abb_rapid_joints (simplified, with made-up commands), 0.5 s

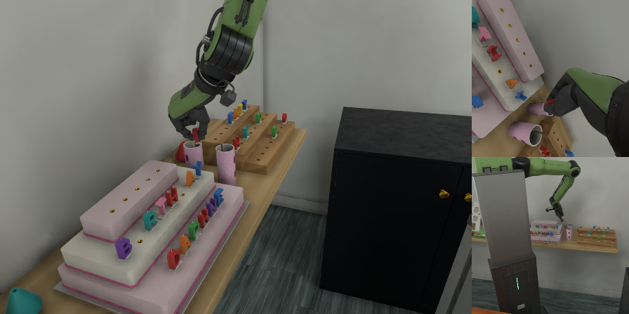R joints -61 86 111 -51 90, 262 -529 165, -21 -35 -91, 93 -36 -8, 0, tips 15 37 125, 16 57 126, 7 45 64, -10 43 57. Torso joints 891. Base. Camera 350 151 478, -22 -85 -48, -96 27 -4
MoveAbsJ [-60.8,85.6,110.8,-50.8,90.3], v10, fine, tool0;
g_MoveTo 0.0;
Set_thumb [15.0,36.8,124.7];
Set_index [15.8,57.4,125.8];
Set_middle [6.7,44.7,64.2];
Set_ring [-10.2,42.5,57.4];
Set_torso [890.8];
Set_base [0.0,0.0,0.0];

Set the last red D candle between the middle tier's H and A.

MoveAbsJ [-60.8,88.3,124.9,-65.0,116.0], v200, fine, tool0;
g_MoveTo 0.4;
Set_thumb [15.9,44.8,122.5];
Set_index [16.8,49.6,123.4];
Set_middle [6.7,44.6,64.0];
Set_ring [-10.2,42.6,57.3];
